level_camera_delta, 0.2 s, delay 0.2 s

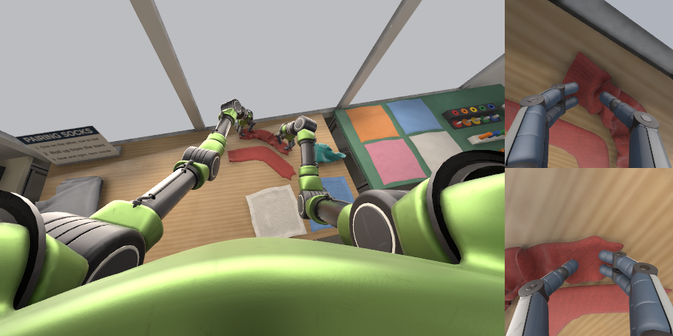R 179 824 512, 0 100 -1, 74 0 -67, 29, tips 0 -24 145, 12 23 146, -12 22 146. L -37 819 598, 0 100 0, 83 0 56, 30, tips 0 24 145, 12 -23 147, -12 -23 147. Base. Head -5 66. Camera 1653, 0 91 41, 100 0 0

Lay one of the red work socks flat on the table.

R500502500500500500501t500500500i500500500m500500500 L499506501t500500500i500501500m500501500 B500500500 E500500
